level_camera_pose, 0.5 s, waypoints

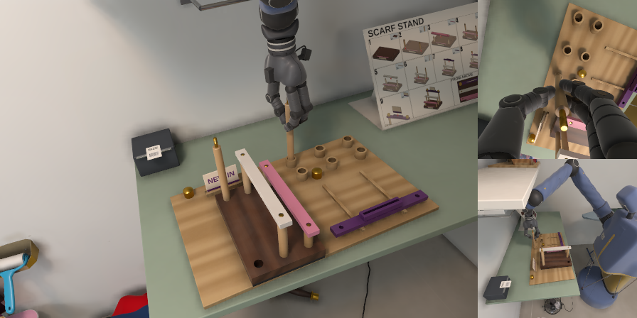R 68 446 708, 4 100 3, 58 -1 -81, 5, tips 0 -14 176, 15 12 178, -15 15 178. Base. Camera 607, -8 62 78, 99 12 0
R517612427504600503558499419005t500500500i500500500m500500500 B500500500

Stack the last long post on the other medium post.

R517605421504600502558500419000t500505498i500496499m500497499
